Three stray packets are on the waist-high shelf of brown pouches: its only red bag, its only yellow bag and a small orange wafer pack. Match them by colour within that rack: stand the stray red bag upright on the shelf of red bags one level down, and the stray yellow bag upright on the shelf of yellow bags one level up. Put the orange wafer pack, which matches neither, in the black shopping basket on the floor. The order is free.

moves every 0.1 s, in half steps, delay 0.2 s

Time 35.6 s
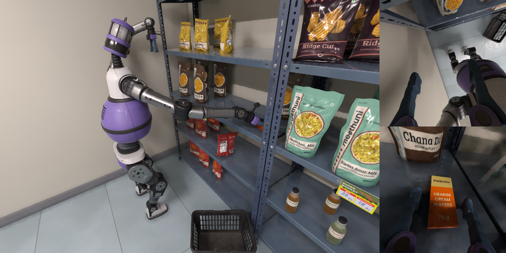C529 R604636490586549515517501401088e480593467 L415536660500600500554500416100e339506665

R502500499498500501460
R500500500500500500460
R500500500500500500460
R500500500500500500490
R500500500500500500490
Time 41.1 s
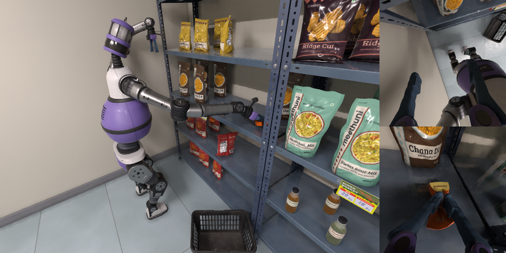C529 R601628489585550515517500401001e477589460 L415536660500600500554500416100e339506665

hold
hold
hold
hold
hold
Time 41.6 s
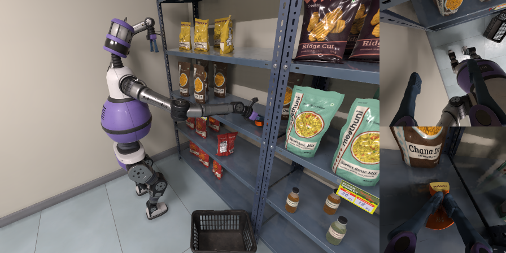C529 R601628489585550515517500401001e477589460 L415536660500600500554500416100e339506665

hold
hold
hold
hold
hold
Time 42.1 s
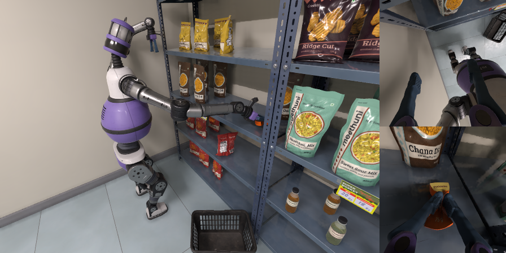C529 R601628489585550515517500401001e477589460 L415536660500600500554500416100e339506665

hold
hold
hold
hold
hold
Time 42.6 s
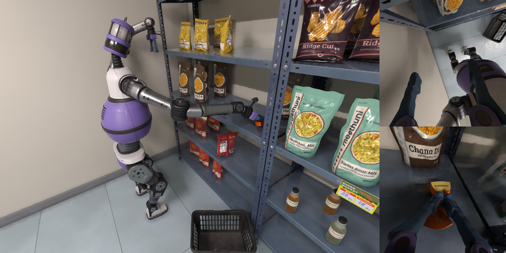C529 R601628489585550515517500401001e477589460 L415536660500600500554500416100e339506665

hold
R476500485499502503500
R450500471499506506500
R429500458500510507500
R418502451499512510500
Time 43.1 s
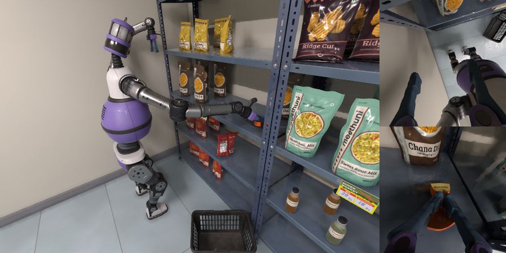C529 R597629487585551513516500401001e476589457 L416537660500600500553500416100e339506665

R411502446499512513500
R410502447499512513500
R408502448501514512500
R408504448501514512500
R409504445500512514500
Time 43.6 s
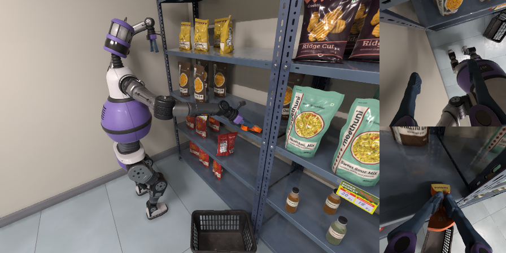C529 R576629474581558505506500400001e461577439 L415536660500600500554500416100e339506665

R409502445500512514500e445432471
R410502447501512512500
R415502451501512512500
R430504460501510512500
R451504470500508507500
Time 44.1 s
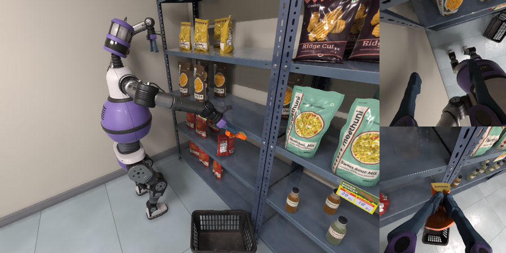C529 R549629459574567495492500400001e446557430 L415536660500600500554500416100e339506665

R475504483
R492500496501502502500
hold
hold
hold
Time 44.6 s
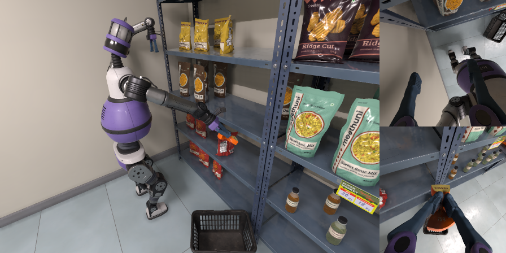C529 R540630453571570491487501401001e439550428 L415536660500600500553500416100e339506665

hold
hold
hold
R500504500 L500504500
R500514500e500512500 L500514500e500512500
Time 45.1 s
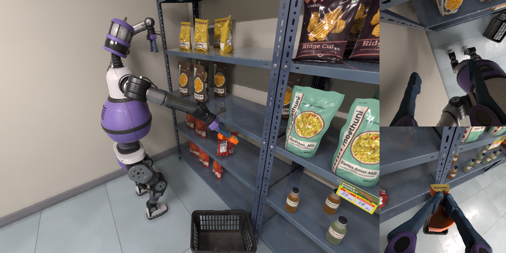C529 R540630453571570491487501401001e439550428 L415536660500600500554500416100e339506665

R500522500e498524501 L500524500e501524497
R500530500e497532499 L500530500e501534497
R500538500e500538500 L500536500e500538500
R500546500e502542499 L500546500e499542503
R500550500e503544501 L500550500e498544504
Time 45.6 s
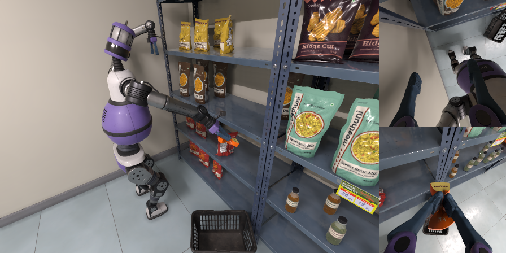C529 R540636453571570491487501401001e439555428 L415542660500600500554500416100e339510665

R500546500e502544499 L500548500e499544503
R498540501e500542500 L500542500e500542500
R498542501e500542500 L500542500e500542500
R500544500e500542500 L500542500e500542500
R500538500e500540500 L500540500e500540500
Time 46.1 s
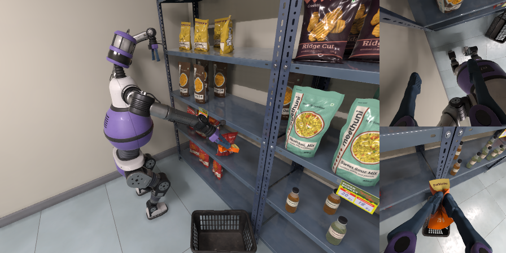C529 R540649453571570491487501401001e440567428 L415555660500600500554500416100e339522665

R500538500e500540500 L500540500e500540500
R500538500e500540500 L498538501e500540500
R500540500e500540500 L500540500e500540500
R500538500e500540500 L500540500e500540500
R500540500e500540500 L500540500e500540500
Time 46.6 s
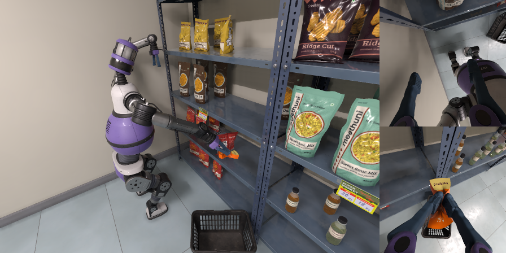C529 R540661453571570491487501401001e440578428 L415567660500600500554500416100e339534665

R500538500e500540500 L500538500e500540500
R500540500e500540500 L500540500e500540500
R500538500e500538500 L500538500e499540498
R500540500e500540500 L500542500e500540500
R498540501e500540500 L500542500e500540500
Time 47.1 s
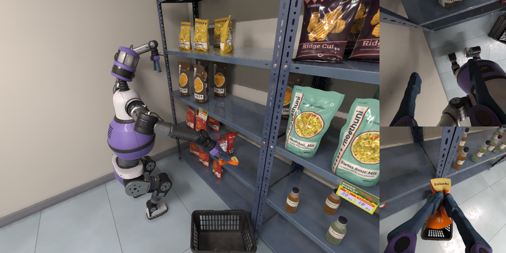C529 R540672453571570491487501401001e440590428 L415578660500600500554500416100e339545665

R498538501e500540500 L498540501e500540500
R500538500e500540500 L500538500e500540500
R500538500e500540500 L500538500e500540500
R500538500e500540500 L500538500e500540500
R500540500e500540500 L500540500e500540500
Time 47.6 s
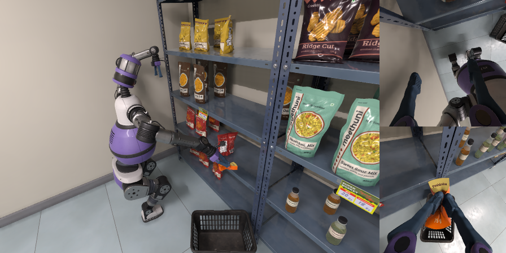C529 R540683453571570491487501401001e440601428 L415589660500600500554500416100e339556665

R500538500e500538500 L500538500e499538498
R500532500e497534499 L500532500e502536496
R500520500e496526501 L500520500e502530496
R500510500e497516499 L500512500e501518497
hold
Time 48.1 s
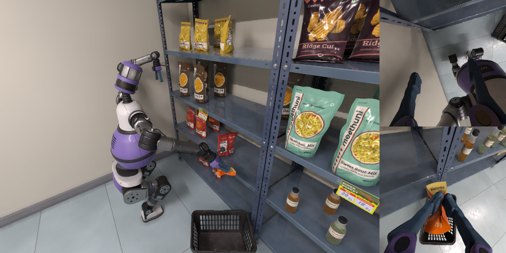C529 R540693453571570491487501401000e440612428 L415599660500600500553500416100e339567665

hold
hold
hold
hold
hold
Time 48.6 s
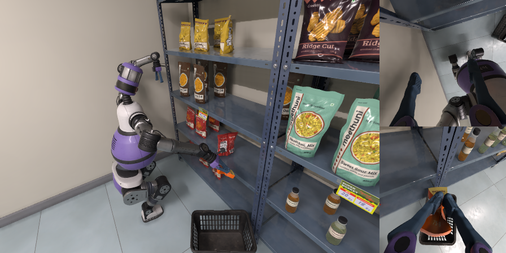C529 R540693453571570491487501401000e439614428 L416600660500600500553500416100e339569664

R494526499501502504500
R488552496501504509500
R484576494502508513500 L500500500
R479590494501510516500
R478598495501510516500
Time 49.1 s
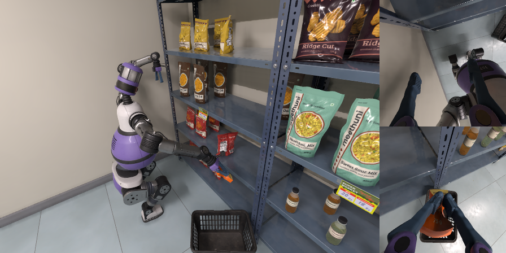C529 R538701453567573490485501401000e441615428 L416600660500600500554500416100e339569664

R476600497503512515500
R473600496503514515500
R472596494504514514500
R471592495504514514500
R469592497503516512500
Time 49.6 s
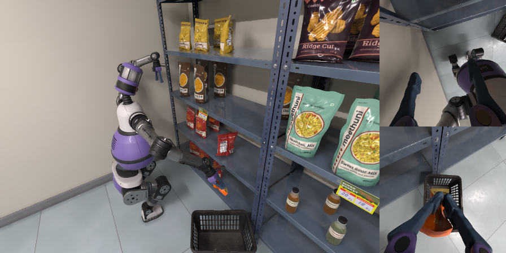C529 R532729451554583485473500404000e450627431 L415600660500600500554500416100e339569665

R467590498504518509500
R465590497504520509500
R463586498504520509500
R460584498503522508500
R458582499502524506500
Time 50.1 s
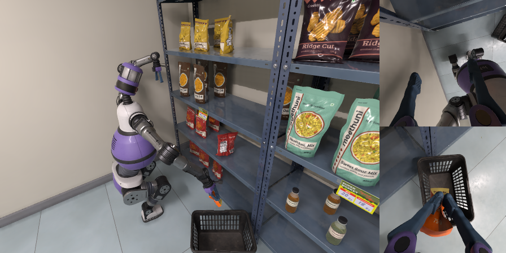C529 R523754450542589480458500409000e457640436 L415600660500600500554500416100e339569665

R458580499503524505500
R456578498502526503500
R454578499502526503500
R457578500502524503500
R461576499502522503500e505558533
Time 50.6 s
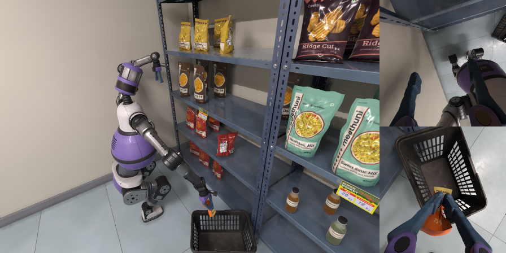C529 R511777450532591474437500422000e460655442 L415600660500600500554500416100e339569665

R467576500501520502500e500560536
R472576502501518502500e493566536
R474578500501514502500e489568541
R481578500501510502500e487568549
R486576500501508502500e484572559
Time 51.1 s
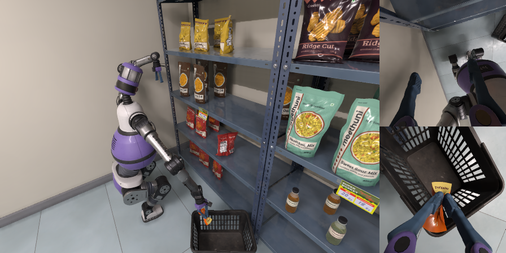C529 R501799450524592470423499436000e460673451 L415600660500600500554500416100e339569665

R490574499e479574566
R497560499
R500544500499500498500
R502522499
R500508500
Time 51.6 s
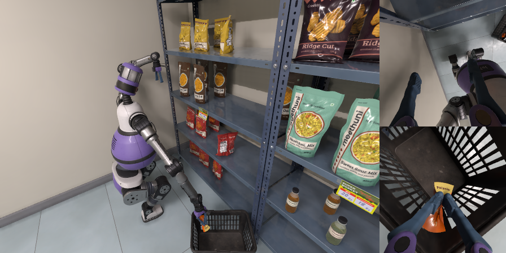C529 R499819450522593470420499439000e455693467 L415600660500600500554500416100e339569665

R502500499
hold
hold
hold
hold
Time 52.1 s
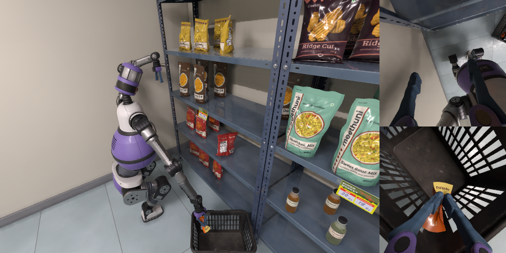C529 R499821450523593470420499439000e453697473 L415600660500600500554500416100e339569665

hold
hold
hold
hold
hold
